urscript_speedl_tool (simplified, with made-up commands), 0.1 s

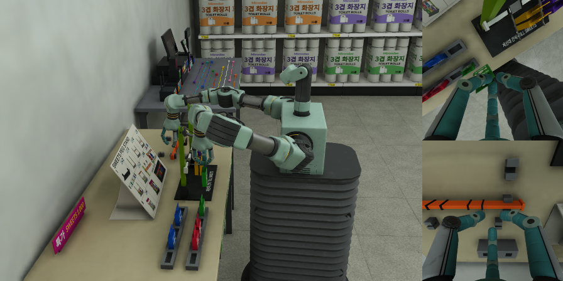R -246 977 1995, -10 99 2, -58 -5 -81, 32, tips 0 -24 147, 20 12 147, -21 12 146. L -58 823 1497, 2 97 24, 10 -24 97, 6, tips 0 16 147, 7 -5 147, -7 -5 147. Base. Camera 1052, -1 44 90, 100 3 0

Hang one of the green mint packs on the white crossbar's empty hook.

right: speedl(in_tool([-0.001, -0.003, 0.002, 0.00, 0.00, 0.00]), a=5)
right: rq_move(197)
right: set_thumb([0.000, 0.000, 0.000])
right: set_index([0.000, 0.000, 0.000])
right: set_middle([0.000, 0.000, 0.000])
left: speedl(in_tool([-0.047, 0.172, 0.138, 0.10, 0.05, 0.00]), a=5)
left: rq_move(255)
left: set_thumb([0.000, 0.000, 0.000])
left: set_index([0.000, 0.000, 0.000])
left: set_middle([0.000, 0.000, 0.000])
set_base([0.000, 0.000, 0.00])
